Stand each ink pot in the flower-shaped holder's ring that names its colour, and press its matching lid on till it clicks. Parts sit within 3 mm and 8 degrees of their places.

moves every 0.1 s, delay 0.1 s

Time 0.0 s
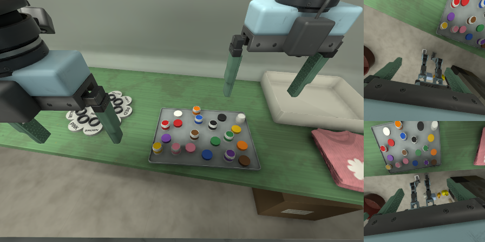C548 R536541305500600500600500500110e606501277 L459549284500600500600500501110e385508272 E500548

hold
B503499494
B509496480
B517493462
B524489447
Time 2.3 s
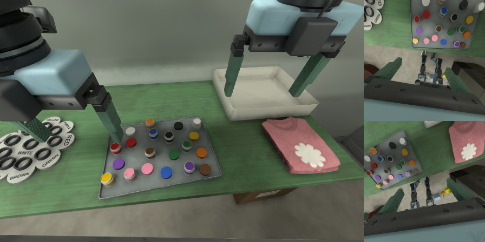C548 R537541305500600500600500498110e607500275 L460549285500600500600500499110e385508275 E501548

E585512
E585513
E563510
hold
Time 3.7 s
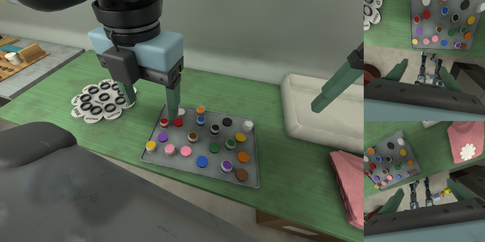C552 R566541283500600500591500458110e618501227 L486551298500600500592500460082e413509319 E525552

R527515484 L505542507500498500484
R530517482 L505547507500498500500
R532518482e517517470 L505549508500497500496
R532518482e515516468 L505550508501497500500
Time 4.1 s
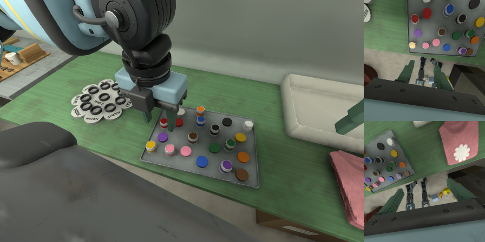C552 R578548276500600500591500458110e626508218 L488570301500600499593500463050e414517322 E525552

R531517482 L505548508
R529517482 L504546507500498499500
R526515485 L504541507500497499500e504519504
R521512488 L503533506e504513503
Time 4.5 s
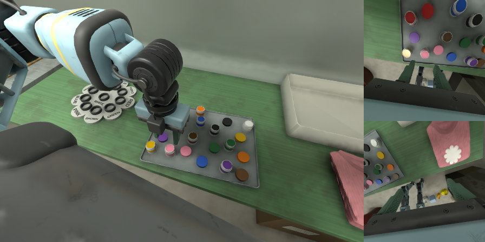C552 R592555269500600500591500458110e632515204 L489591304500600500594500466048e416528326 E525552

R516509491 L503525504500498500500
R510506494 L501517502
R506503497 L501509502
hold
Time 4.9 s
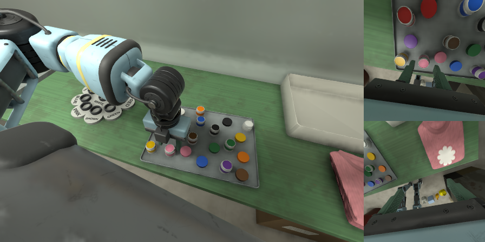C552 R599559265500600500591500458110e634520198 L490602306500600499595500469048e418533327 E525552

hold
hold
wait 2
L499504499
L498508498501500500500
